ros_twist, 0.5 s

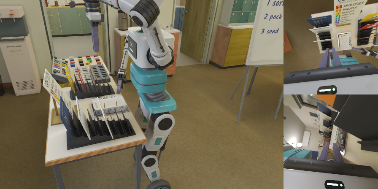R 212 -134 872, 31 94 -12, 4 -14 -99, 18. L 361 146 1267, 0 0 -100, 6 -100 0, 14. Base. Camera 425 1107 1540, -26 -83 -49, -96 29 3

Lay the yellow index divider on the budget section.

right_twist: {linear: {x: 0.038, y: 0.068, z: 0.111}, angular: {x: -0.31, y: -0.33, z: 0.44}}
right_gripper: {position: 0.018}
left_twist: {linear: {x: 0.000, y: 0.000, z: 0.000}, angular: {x: 0.00, y: 0.00, z: 0.00}}
left_gripper: {position: 0.014}
cmd_vel: {linear: {x: 0.000, y: 0.000}, angular: {z: 0.000}}
